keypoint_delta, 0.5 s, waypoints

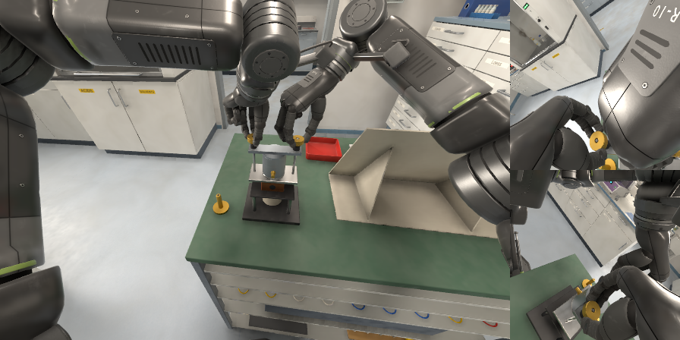R 90 228 365, -1 100 0, -95 -1 -30, 20, tips 17 29 124, 24 63 125, 6 64 125, -10 43 56, -22 42 51. L -9 227 377, 0 100 0, 37 1 -93, 20, tips 14 -29 124, 24 -64 125, 6 -64 125, -10 -43 56, -22 -41 51. Base. Head 18 37. Camera 464, -2 66 75, 100 2 0

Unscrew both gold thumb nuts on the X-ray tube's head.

R498500500509500495497500508t500499500i500502500m500502500r500500500l500500500 L500500501494500493505500506t500502500i500498500m500498500r500500500l501501501 B500500500
